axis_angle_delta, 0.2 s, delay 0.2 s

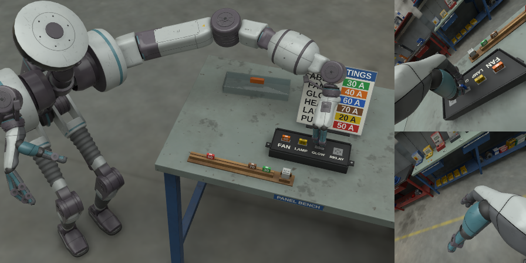R 570 -280 332, 70 41 -59, 22 -90 -37, 119, tips 21 -14 152, 30 130 154, 6 130 155. L 839 648 82, 14 3 -99, -53 85 -4, 3, tips 21 -48 153, 33 -71 154, 8 -72 154. Base. Camera 1579 -543 1494, -54 44 -72, 64 77 -1

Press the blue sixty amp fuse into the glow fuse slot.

right position: 0.0 0.0 0.0; thumb: 0.0 0.0 0.0
left position: -0.1 0.0 -0.5; rotation: 0.07 0.92 0.38 0.7; gripper: 0.0; thumb: 0.3 -2.0 -0.8; index: -0.2 0.9 -0.3; middle: -0.1 1.0 -0.5
base: 0.0 0.0 0.0
